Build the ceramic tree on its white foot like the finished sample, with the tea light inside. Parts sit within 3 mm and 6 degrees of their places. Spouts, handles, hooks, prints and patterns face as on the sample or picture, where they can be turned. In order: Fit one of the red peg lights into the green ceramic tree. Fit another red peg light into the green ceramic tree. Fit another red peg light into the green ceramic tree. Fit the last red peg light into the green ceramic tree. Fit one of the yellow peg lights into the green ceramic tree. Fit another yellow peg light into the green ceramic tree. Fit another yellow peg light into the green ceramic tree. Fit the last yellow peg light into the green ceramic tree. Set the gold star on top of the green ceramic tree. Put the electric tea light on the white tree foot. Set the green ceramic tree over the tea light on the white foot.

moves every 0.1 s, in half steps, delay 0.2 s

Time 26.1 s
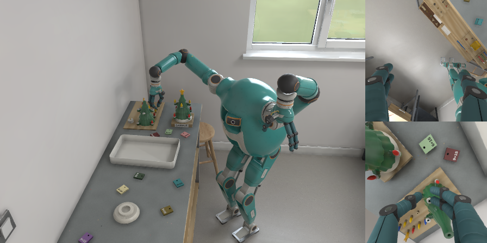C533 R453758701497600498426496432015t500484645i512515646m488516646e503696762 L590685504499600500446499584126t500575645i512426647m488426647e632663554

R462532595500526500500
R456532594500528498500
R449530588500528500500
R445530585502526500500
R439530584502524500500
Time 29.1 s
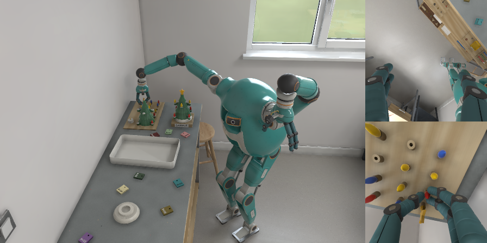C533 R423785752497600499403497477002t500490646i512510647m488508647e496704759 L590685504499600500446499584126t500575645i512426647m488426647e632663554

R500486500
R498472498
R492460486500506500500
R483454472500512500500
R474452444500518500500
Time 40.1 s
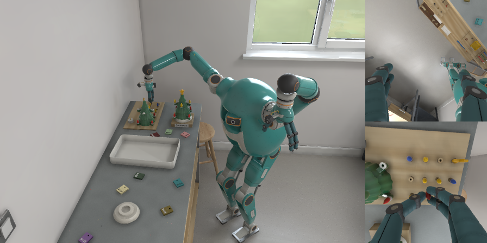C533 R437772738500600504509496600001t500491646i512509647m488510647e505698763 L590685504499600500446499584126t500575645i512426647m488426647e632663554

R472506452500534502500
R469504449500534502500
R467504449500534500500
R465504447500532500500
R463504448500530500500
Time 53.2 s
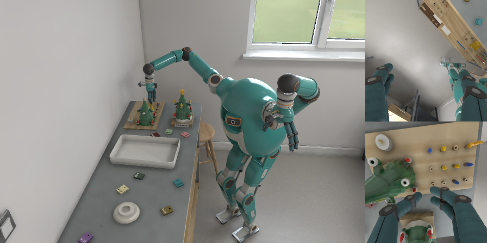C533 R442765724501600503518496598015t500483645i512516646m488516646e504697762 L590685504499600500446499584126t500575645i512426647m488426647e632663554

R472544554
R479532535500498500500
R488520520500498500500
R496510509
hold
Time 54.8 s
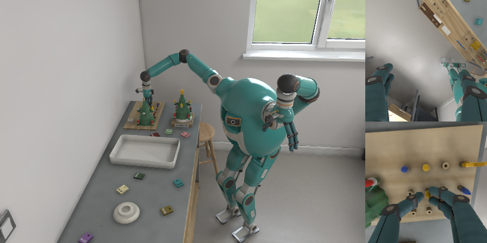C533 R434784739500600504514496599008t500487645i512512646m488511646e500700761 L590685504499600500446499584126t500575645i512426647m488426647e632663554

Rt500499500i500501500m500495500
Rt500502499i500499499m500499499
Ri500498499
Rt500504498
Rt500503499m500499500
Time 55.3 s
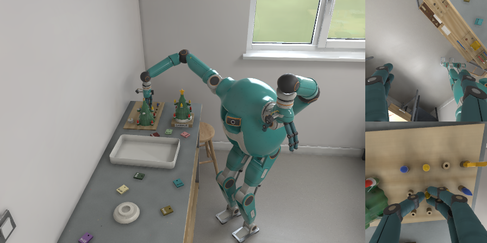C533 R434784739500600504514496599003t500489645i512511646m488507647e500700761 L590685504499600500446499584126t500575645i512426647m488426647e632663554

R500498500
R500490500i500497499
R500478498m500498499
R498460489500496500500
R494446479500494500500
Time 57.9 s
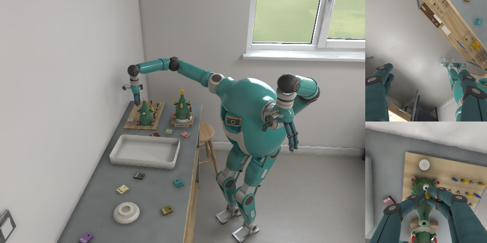C533 R421757702500600504490496599002t500490645i512510646m488508646e482706743 L590685504499600500446499584126t500575645i512426647m488426647e632663554

R501510496
R500510498
R500510498
R500510500
R500510500
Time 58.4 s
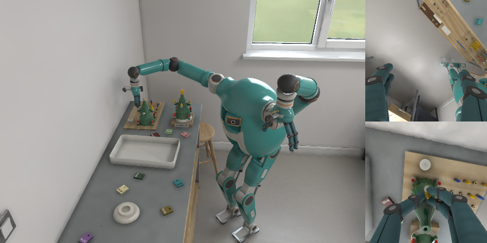C533 R421760701500600504490496599002t500490645i512510646m488508646e482707743 L590685504499600500446499584126t500575645i512426647m488426647e632663554

R500512500
R500512500
R500510500
R498508500
R500506500
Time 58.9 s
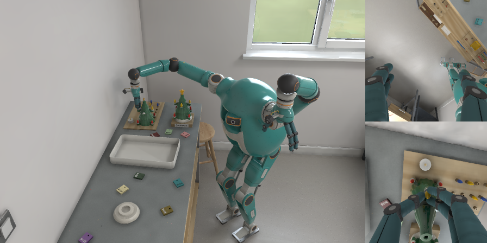C533 R421763701500600504490496599002t500490645i512510646m488508646e482708743 L590685504499600500446499584126t500575645i512426647m488426647e632663554

hold
hold
hold
Rt500501500i500499500m500499500
Rt500499500i500499500m500499500
Rt500498500i500502500m500502500
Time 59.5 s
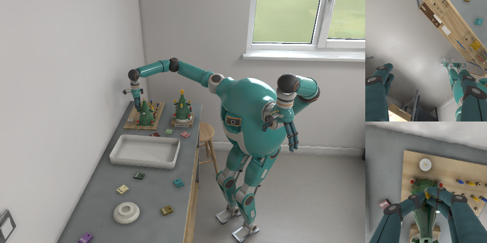C533 R421763701500600504490496599002t500490645i512510646m488508646e482708743 L590685504499600500446499584126t500575645i512426647m488426647e632663554

Rt500497500i500503500m500503500
Rt500496500i500505500m500505500
Rm500505500
Rt500497500i500502500m500505500
hold
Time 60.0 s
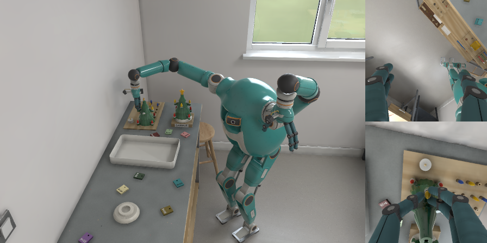C533 R421763701500600504490496599009t500486645i512514646m488511646e482708743 L590685504499600500446499584126t500575645i512426647m488426647e632663554

R500494500
R500484500
R500472502m500501500
R499462508500496500500
R499464526500490500500
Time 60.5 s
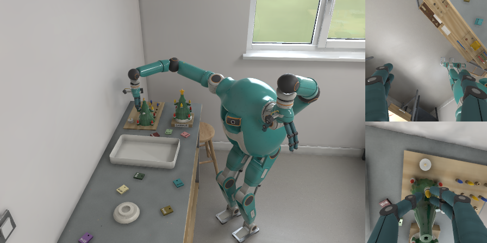C533 R421761701500600504490496599014t500484645i512515647m488515647e482707743 L590685504499600500446499584126t500575645i512426647m488426647e632663554

R498476553500482500500
R499498571500476500500
R498520575500470500500
R499536571500466500500
R500548563500466500500
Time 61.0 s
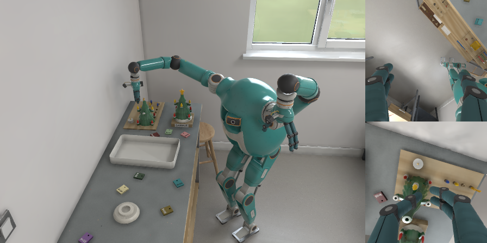C533 R421756713499600503475497597015t500484645i512515647m488515647e487705749 L590685504499600500446499584126t500575645i512426647m488426647e632663554

R503554558500466500500
R503556560500466500500
R501554561500468500500
R500548563500470500500
R500538555500478502500
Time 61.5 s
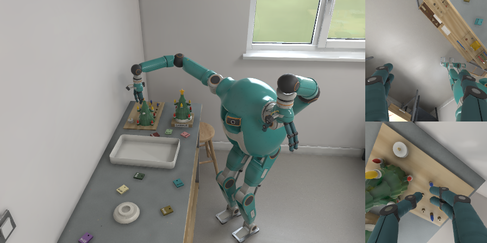C533 R421770731498600503445497584015t500484645i512515647m488516647e492705755 L590685504499600500446499584126t500575645i512426647m488426647e632663554

R501524537500488502500
R500512520502494500500
hold
R500502500
hold
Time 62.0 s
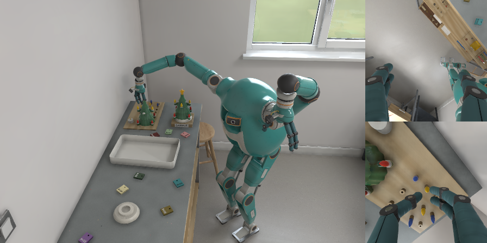C533 R421777741497600502434496575015t500484645i512515647m488516647e494705757 L590685504499600500446499584126t500575645i512426647m488426647e632663554

hold
R500506500
R502514498498500500500
R503526496
R500532498t500504500i500496500m500496500
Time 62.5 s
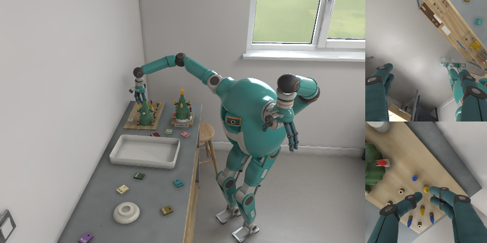C533 R421779741498600502434497575015t500484645i512515647m488516647e494705757 L590685504499600500446499584126t500575645i512426647m488426647e632663554

R500528498t500505500i500495500m500495500
R500518498t500505500i500495500m500495500
Rt500505500i500495500m500495500
R500502500t500505500i500495500m500495500
Rt500503500i500495500m500495500
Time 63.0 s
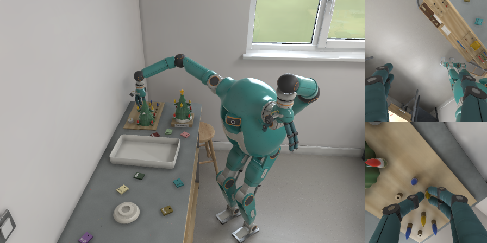C533 R421785741498600502434497575005t500489645i512511647m488511647e493706757 L590685504499600500446499584126t500575645i512426647m488426647e632663554

Rt500499500i500500499m500494500
Rt500503498i500497498m500497498
Rt500504498m500498498
Rt500506498
Rt500505499i500497500
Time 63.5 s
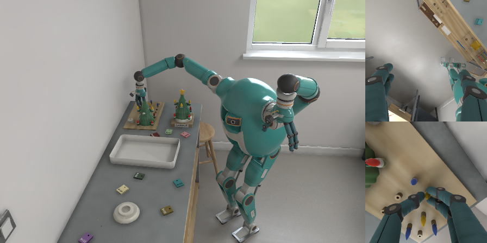C533 R421785741498600502434497575002t500490646i512509646m488508647e493706757 L590685504499600500446499584126t500575645i512426647m488426647e632663554

R500498500
R500490500
R500476500500498500500
R504456491500490500500
R508442477500482500500
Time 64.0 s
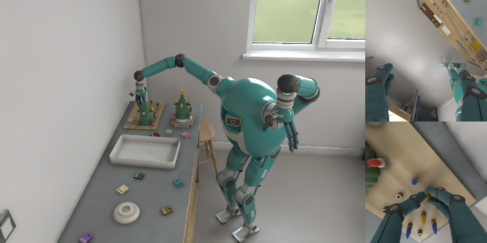C533 R421782741497600502433497574001t500491646i512509648m488509647e494706757 L590685504499600500446499584126t500575645i512426647m488426647e632663554

R516442466500474498500
R522448457500468498500
R525458452500466500500
R525462452500466500500
R526462450500466500500
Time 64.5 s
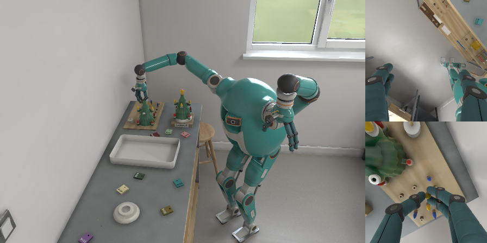C533 R425769732497600502419497558001t500491646i512509648m488509647e496702758 L590685504499600500446499584126t500575645i512426647m488426647e632663554

R524462448500468500500
R522462445500470498500
R520464447500472498500
R514472460500480500500
R507482475500488500500
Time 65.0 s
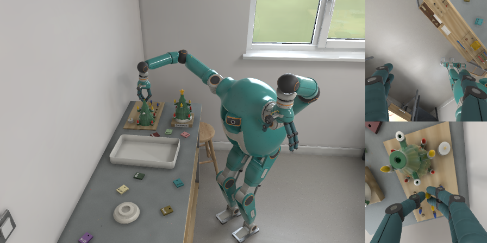C533 R433757717497600501404497528001t500491646i512509648m488509647e497700758 L590685504499600500446499584126t500575645i512426647m488426647e632663554

R503492486
hold
hold
R500500502
hold
R502504500
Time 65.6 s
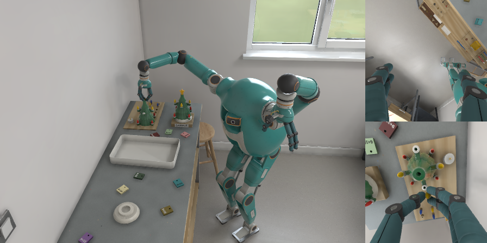C533 R433755713497600501403497523001t500491646i512509648m488509647e496700757 L590685504499600500446499584126t500575645i512426647m488426647e632663554

R502506500
R502508500
R504510501
R504510501
R504510499
R504510499
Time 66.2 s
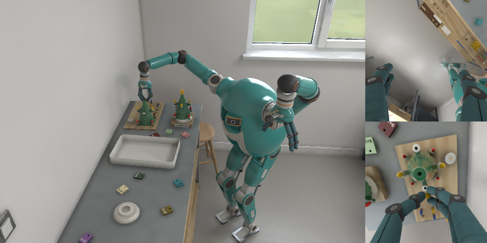C533 R434757713497600501403497523001t500491646i512509648m488509647e496700758 L590685504499600500446499584126t500575645i512426647m488426647e632663554

R502510500
R502510500
R502510500
R502510500
R500510500
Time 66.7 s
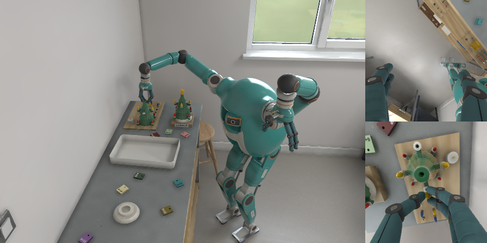C533 R435760713497600501403497523001t500491646i512509648m488509647e497700758 L590685504499600500446499584126t500575645i512426647m488426647e632663554

R500510500
R500500500
hold
hold
hold
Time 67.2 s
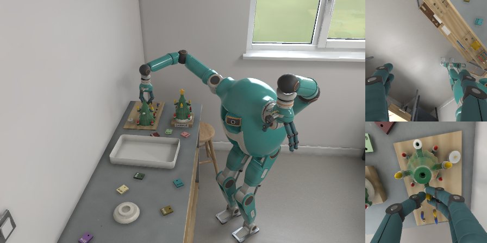C533 R435761713497600501403497523000t500492646i512507647m488509647e497700758 L590685504499600500446499584126t500575645i512426647m488426647e632663554

hold
hold
R500498500
R498488500
R496478501
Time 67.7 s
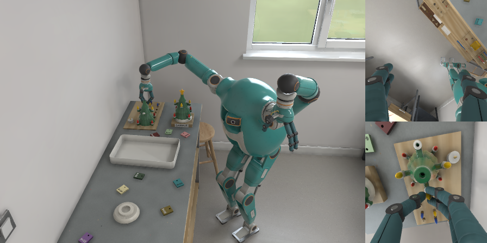C533 R435761713497600501403497523000t500492646i512507647m488509647e497700758 L590685504499600500446499584126t500575645i512426647m488426647e632663554

R494474501
R494476501
R496486499
hold
R500498500
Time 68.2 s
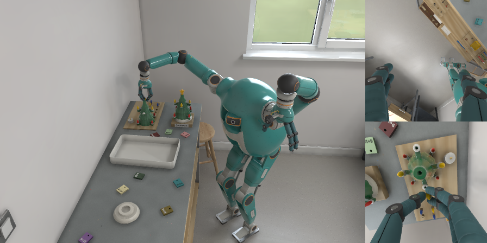C533 R434755714497600501403497523000t500492646i512507647m488509647e496700757 L590685504499600500446499584126t500575645i512426647m488426647e632663554

hold
R500500500
R502504500
R502508500
R504508499
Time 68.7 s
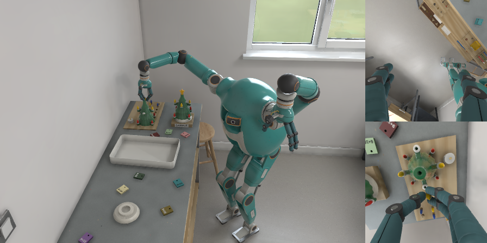C533 R434755713497600501403497523000t500492646i512507647m488509647e496700757 L590685504499600500446499584126t500575645i512426647m488426647e632663554

R504508499
R504510499
R504510499
R504510499
R504510501
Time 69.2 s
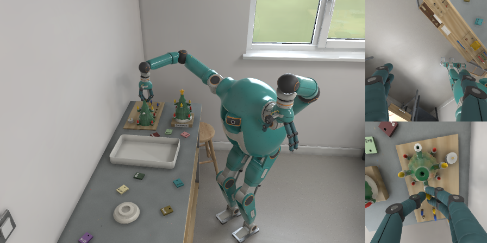C533 R435758713497600501403497523000t500492646i512507647m488509647e497700758 L590685504499600500446499584126t500575645i512426647m488426647e632663554

R502510500
R500508500
R500506498
R500504498
R500504500
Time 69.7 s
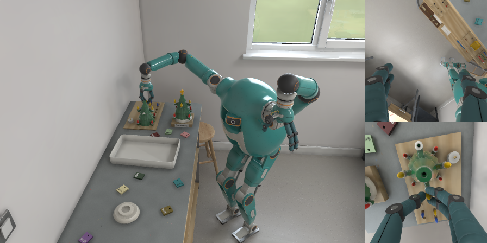C533 R436760713497600501403497523000t500492646i512507647m488509647e497700758 L590685504499600500446499584126t500575645i512426647m488426647e632663554

hold
R500504500
R500504500
hold
R500502500
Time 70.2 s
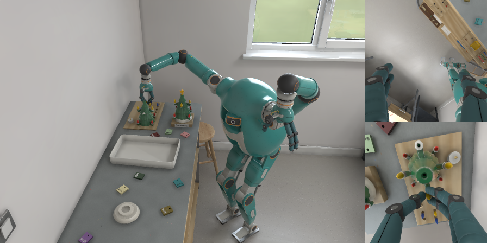C533 R436761713497600501403497523000t500492646i512507647m488510647e497700758 L590685504499600500446499584126t500575645i512426647m488426647e632663554

R500504500
R500506500
R500508500
R500508500
R500506500
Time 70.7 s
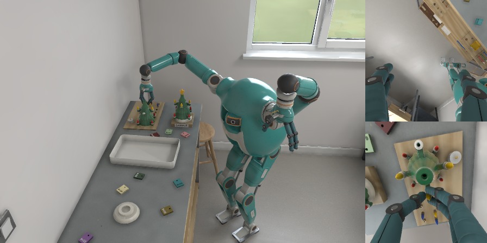C533 R436762713497600501403497523000t500492646i512507647m488510647e497700758 L590685504499600500446499584126t500575645i512426647m488426647e632663554

R500506500
hold
hold
hold
Rt500502499i500499499
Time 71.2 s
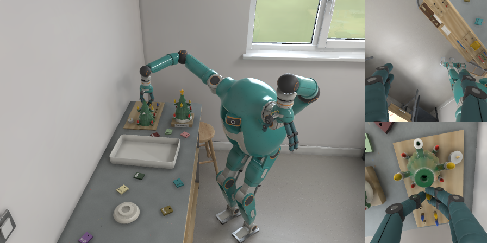C533 R436764713497600501403497523000t500492646i512507647m488510647e497700758 L590685504499600500446499584126t500575645i512426647m488426647e632663554

Rt500498499i500503499m500500499
Rt500493500i500508500m500504500
Rt500492500i500509500m500506500
Ri500509501m500506500
Ri500507501
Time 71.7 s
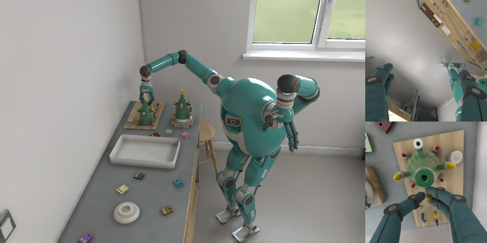C533 R436763713497600501403497523008t500487645i512511646m488513647e497700758 L590685504499600500446499584126t500575645i512426647m488426647e632663554

Ri500502500m500502500
Rm500499500
R500494500i500499500m500499500
R500482500
R500472502
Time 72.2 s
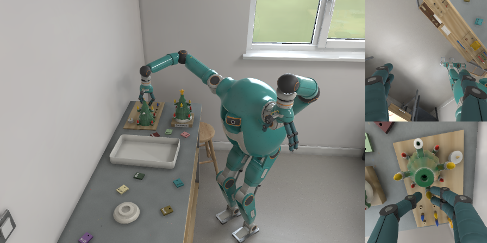C533 R436763713497600501403497523016t500483646i512516646m488516647e497700758 L590685504499600500446499584126t500575645i512426647m488426647e632663554

R501464506
R502472523500498500500
R504492545500494500500
R504516566500490500500
R505538580500488500500
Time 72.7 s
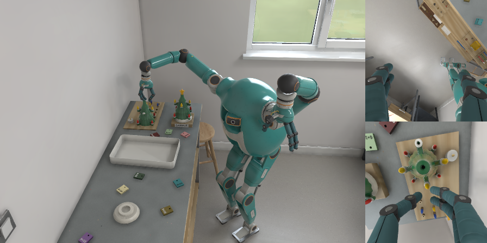C533 R436757718497600501402496521015t500483646i512516647m488515646e500698760 L590685504499600500446499584126t500575645i512426647m488426647e632663554

R504552586500486500500
R503560584500484500500
R499560579500484502500
R497554573500486502500
R497542558500490500500
